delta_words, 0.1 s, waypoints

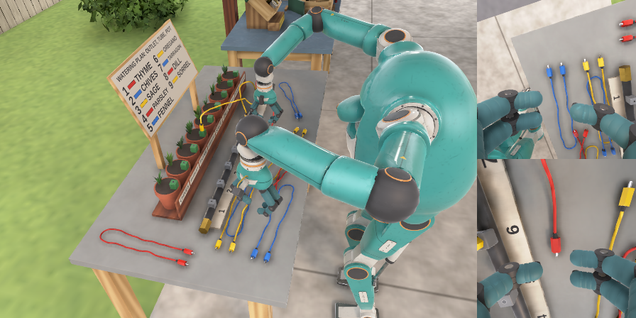R 39 857 1236, 1 100 0, 92 -1 -40, 26, tips 0 -22 130, 12 21 131, -12 21 130. L -17 701 635, -3 100 0, -82 -2 57, 26, tips 0 22 129, 12 -21 130, -12 -21 130. Base. Camera 933, -5 65 76, 100 8 0

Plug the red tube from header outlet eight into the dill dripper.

R down 40 tipaway 0 open 1t500500500i500500500m500501501 L right 0 cw 1t500500500i500500500m500500500 B500500500
